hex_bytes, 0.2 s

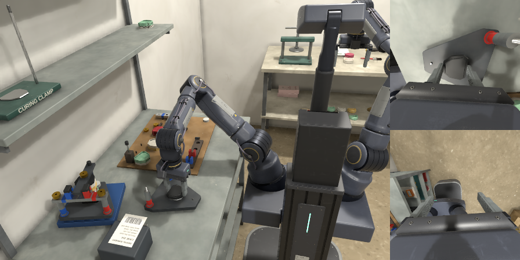R 632 487 1248, 0 100 0, 96 0 -27, 110. L -123 754 810, 0 100 0, -92 0 40, 56. Base. Camera 799, -4 53 85, 100 7 0

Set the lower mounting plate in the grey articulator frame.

8008008008008008000007FC7FB8358008008008B6800800800
